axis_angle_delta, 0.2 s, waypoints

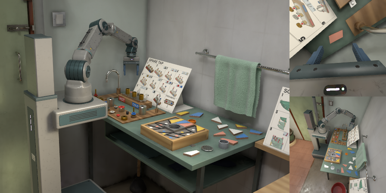R 636 306 150, 0 0 -100, -86 52 -1, 79. Base. Camera -771 -1617 717, 60 75 -29, 79 -62 3

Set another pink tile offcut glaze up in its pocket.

position: 1.3 0.8 -3.6; rotation: 0.69 -0.64 -0.35 0.3
base: 0.0 0.0 0.0
